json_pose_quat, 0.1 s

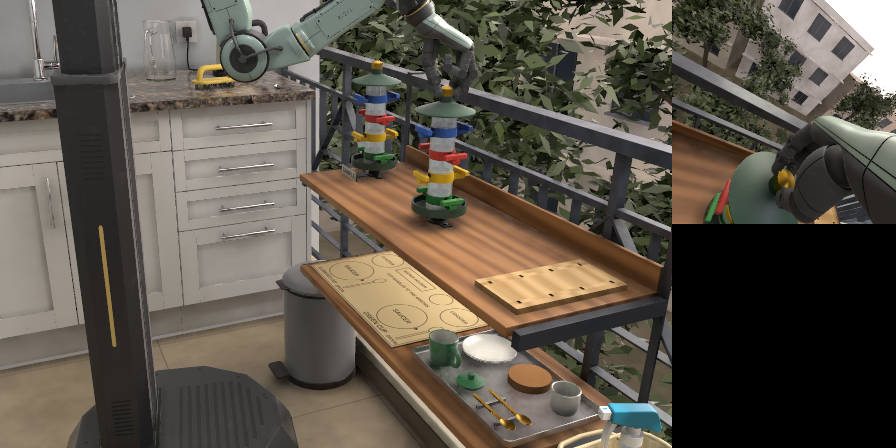R 613 -75 304, 0 0 -100, 100 -6 0, 15, tips 10 39 147, 33 70 149, 9 77 150, -13 49 70. Base. Camera 77 -1512 570, 19 91 -36, 98 -20 1
{"arm": {"position": [0.613, -0.075, 0.304], "rotation": [0.002, -0.729, -0.685, 0.000], "gripper": 0.015, "thumb": [0.010, 0.039, 0.147], "index": [0.033, 0.070, 0.149], "middle": [0.009, 0.077, 0.150], "ring": [-0.013, 0.049, 0.070]}, "base": [0.000, 0.000, 0.000]}

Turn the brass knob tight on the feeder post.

{"arm": {"position": [0.614, -0.079, 0.304], "rotation": [-0.001, -0.804, -0.594, 0.003], "gripper": 0.001, "thumb": [0.029, 0.084, 0.124], "index": [0.027, 0.052, 0.140], "middle": [0.007, 0.052, 0.138], "ring": [-0.013, 0.050, 0.068]}}
